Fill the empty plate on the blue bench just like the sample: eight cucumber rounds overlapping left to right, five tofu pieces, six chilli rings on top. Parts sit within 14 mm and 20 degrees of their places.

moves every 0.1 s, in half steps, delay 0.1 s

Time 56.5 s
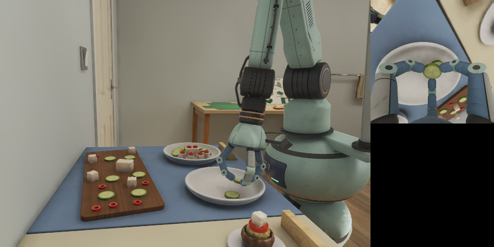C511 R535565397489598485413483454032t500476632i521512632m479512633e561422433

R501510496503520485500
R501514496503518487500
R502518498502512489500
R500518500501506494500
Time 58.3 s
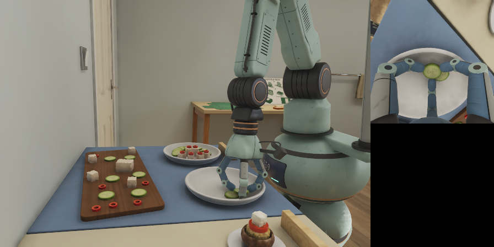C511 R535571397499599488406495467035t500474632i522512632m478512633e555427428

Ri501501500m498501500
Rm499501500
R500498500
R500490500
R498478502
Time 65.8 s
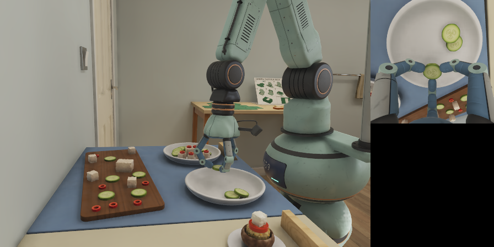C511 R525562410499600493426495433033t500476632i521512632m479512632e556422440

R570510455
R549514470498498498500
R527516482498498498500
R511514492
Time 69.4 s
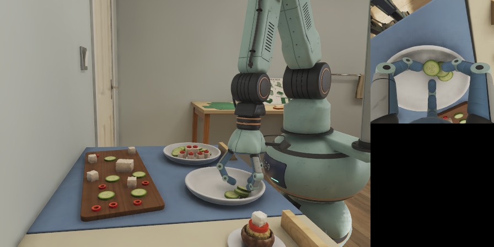C511 R538568401499600491427494432041t500471633i524514632m475514633e557425431

R443466489500496500500
R418480486500488500500
R401490483502478502500
R398496482504472501500
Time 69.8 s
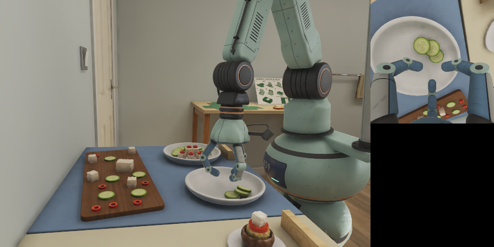C511 R524562399500600491431494427041t500471633i524514633m475514633e557423434

R396498482504470501500
R394500483503470504500
R396500482503470504500
R396500482503470504500
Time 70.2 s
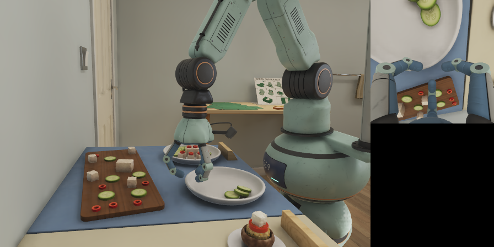C511 R502562396501600494450495414041t500471633i524514633m475514633e547430432

R398500482503470504500
R396500482503470504500
R396500482502470502500
R398500482502470502500
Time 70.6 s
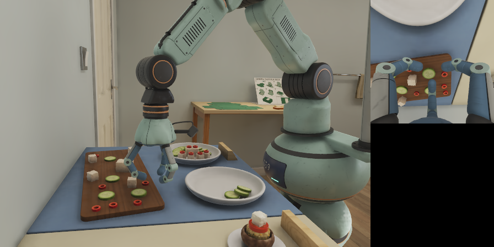C511 R479562392501600497470497405041t500471633i524514633m475514633e536441429

R401500483503470504500
R411502483503472504500
R428504486503474504500
R449508492503478504500
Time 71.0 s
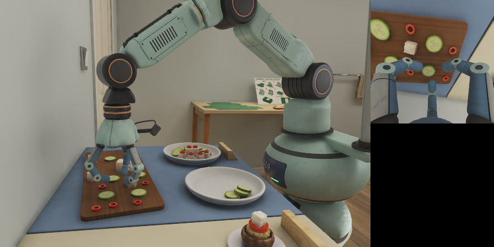C511 R459563389501600499492500400041t500471633i524514633m475514633e526455426

R473508495501484504500
R489506498
hold
hold
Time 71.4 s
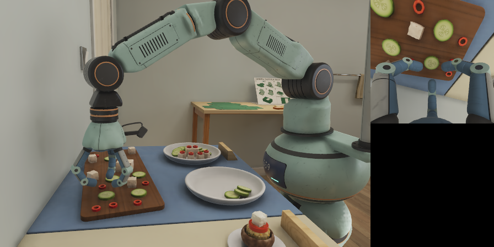C511 R454564388500600500501500400041t500471633i524514633m475514633e523462425

hold
R498514498t500497500i503502500m497502500
R496526499
R498532500
R500528500
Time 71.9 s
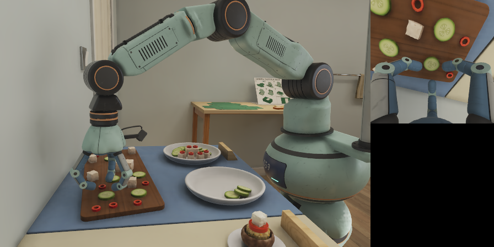C511 R453567388500600500501500400045t500469633i526515633m474515633e522464424

R500524500
R500520500
R500514500
R500510500
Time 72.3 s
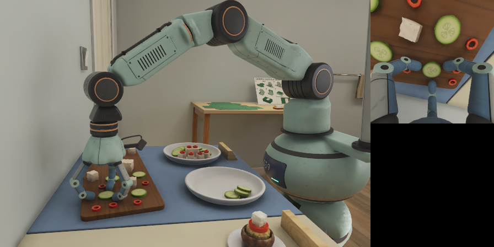C511 R453572388500600500501500400047t500468633i527516633m472516633e521467424

hold
Ri501500500
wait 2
Rt500504500i496497500m504498500
Ri496497501
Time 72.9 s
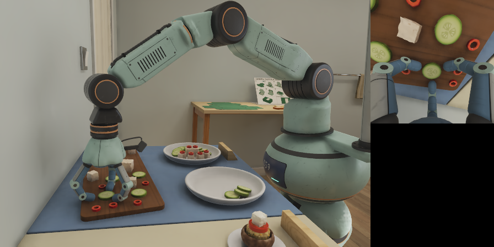C511 R453573388499600500501500400047t500468632i527516632m472516632e521468424

hold
Rt500506501i496498501m504498501
Ri496498501m504498501
hold
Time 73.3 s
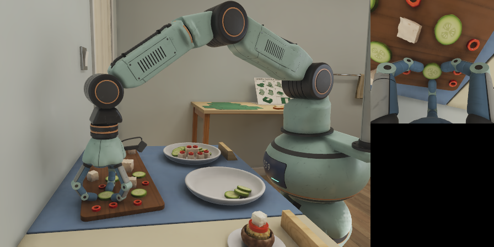C511 R453573388499600500501500400037t500474632i523513632m477514632e521468424

Rt500498500i501500500m504497500
Rt500499499i498499499m502499499
Rt500502498i495497497m504497497
R500506500m503498498
R500500500
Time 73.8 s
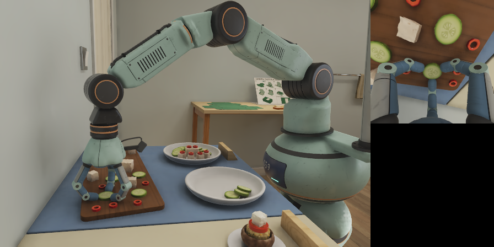C511 R453573388499600500501500400034t500474632i522512632m479512632e521468424

R500490500i496498499
R502476500
R506460501
R526456507500502498500
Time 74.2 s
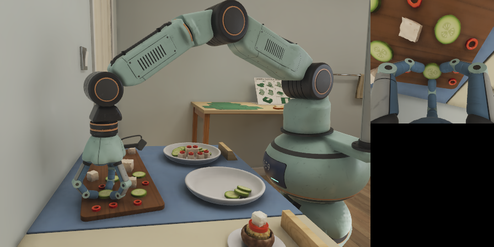C511 R453571388499600500501500400033t500475632i521512632m479512632e521466424

R556458513500506498500
R579470519500508498500
R592486522498510498500
R599496523498510498500
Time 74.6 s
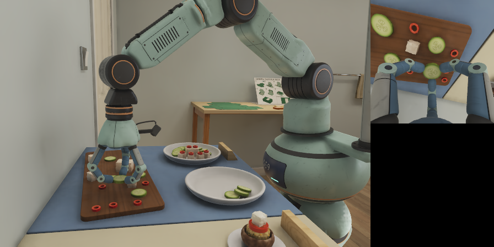C511 R466562391500600499497499400033t500475632i521512632m479512632e531448428

R601498524497510496500
R601500524499512496500
R601502524499512496500
R600502523497512496500
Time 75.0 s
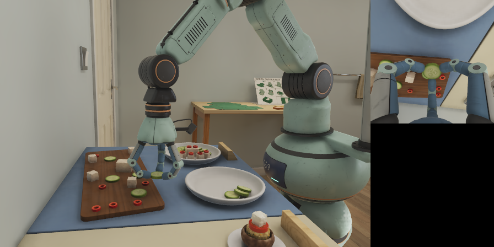C511 R486562395500600497489498401033t500475632i521512632m479512632e539438430

R600502523497510496500
R599500523497510496500
R603500524497512496500
R601500524500512498500i497497498
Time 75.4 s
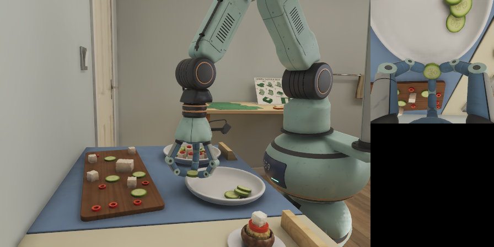C511 R510562400502600495480495402033t500475632i521512632m479512632e551427435

R601502524500510498500
R596504521497510496500
R586508519497512496500
R567512517497510496500
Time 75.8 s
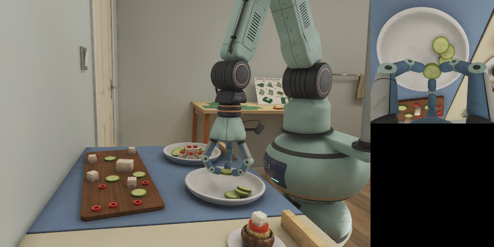C511 R529562405502600493473494404033t500475632i522511632m479512632e558422436

R545518511497508496500
R521516504500506498500
R506510501
R500506500
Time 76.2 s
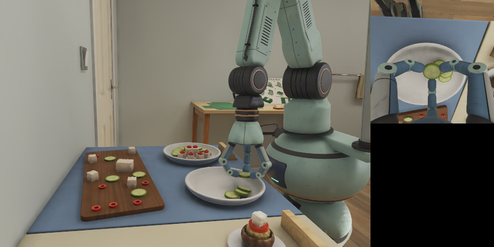C511 R540565407503600492467493406033t500475632i522511632m479512632e559421436

R500502500
hold
hold
hold
R500510500
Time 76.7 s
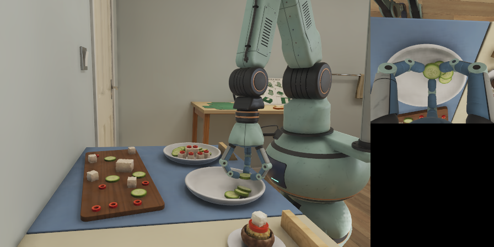C511 R540566407503600492467493406033t500475632i522511632m479512632e559422436

R502520500
R502522500
R500518500
R500510500
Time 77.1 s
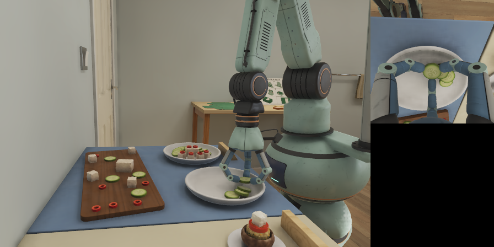C511 R540569407503600492467494406033t500475632i522511632m479512632e557424433

R500506500
hold
hold
hold
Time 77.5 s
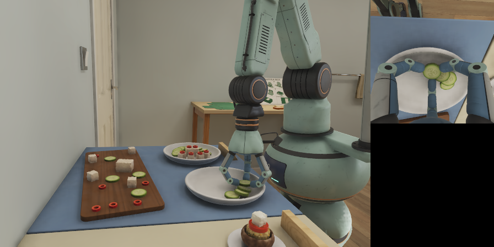C511 R540571407503600492467493406033t500475632i522511632m479512632e555425432

Rt500501499i498499499m501499499
Rt500500501i499500500m501500500
Rt500498500i502501500m498501500
Rt500497500i503501500m498502500
hold
Ri501501500m498501500
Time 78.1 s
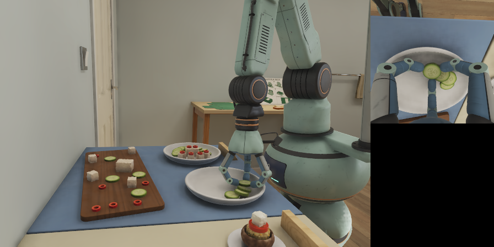C511 R540571407503600492467493406036t500473632i523512632m478512632e555425432

Rm498501500
Ri500501500
R500494500m499501501
R500484500t500500501i501501501
R491472504
